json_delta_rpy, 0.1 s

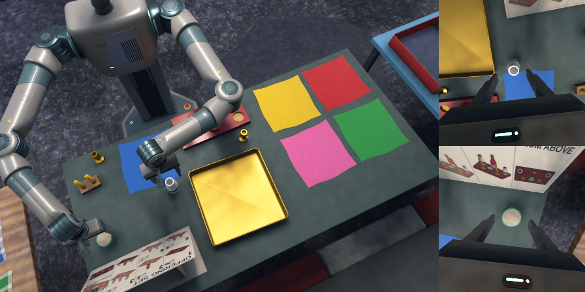R 771 -283 88, 0 1 -100, 12 -99 -1, 94. L 641 35 152, 0 1 -100, 12 -99 -1, 80. Base. Camera 1056 170 1274, -39 8 -92, 30 95 -4

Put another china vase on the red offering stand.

{"left": {"position": {"x": -0.7, "y": 0.1, "z": -4.9}}}
